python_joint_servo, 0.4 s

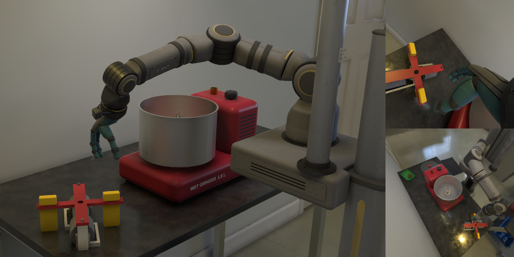R joints -17 74 73 76 87 -82 -87, 391 410 190, -25 -5 -97, 97 -4 -25, 66, tips 13 0 104, 20 79 106, 5 79 105. Torso joints 587. Base. Camera -679 1227 731, 65 -69 -33, -72 -70 4
arm.servo_j([-0.295, 1.292, 1.272, 1.321, 1.522, -1.433, -1.519])
arm.gripper.move(0.066)
arm.move_thumb(0.013, 0.000, 0.104)
arm.move_index(0.020, 0.079, 0.106)
arm.move_middle(0.005, 0.079, 0.105)
torso.move(0.587)
base.move(0.000, 0.000, 0.000)

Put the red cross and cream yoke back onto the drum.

arm.servo_j([-0.442, 1.408, 1.153, 1.222, 1.239, -1.187, -1.563])
arm.gripper.move(0.067)
arm.move_thumb(0.013, 0.000, 0.105)
arm.move_index(0.020, 0.078, 0.106)
arm.move_middle(0.005, 0.078, 0.105)
